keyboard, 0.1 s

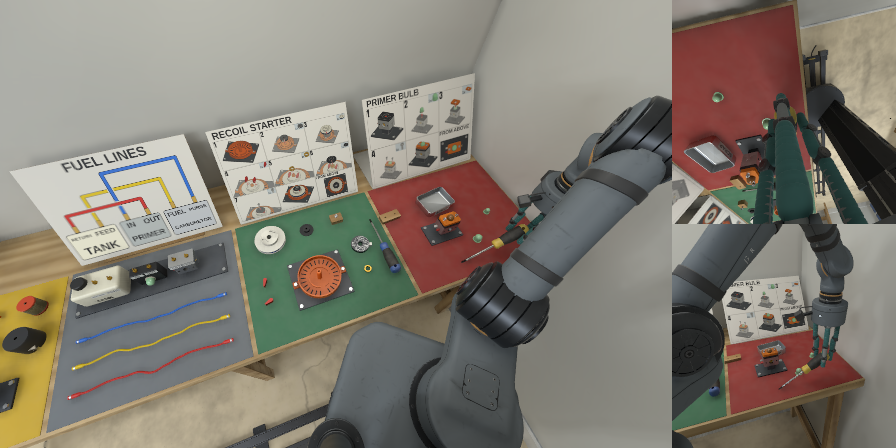R 534 684 410, -2 100 -1, 78 0 -63, 39. Camera 772, 0 84 54, 100 0 0

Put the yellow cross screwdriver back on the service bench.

> d6 f15 w2 x5
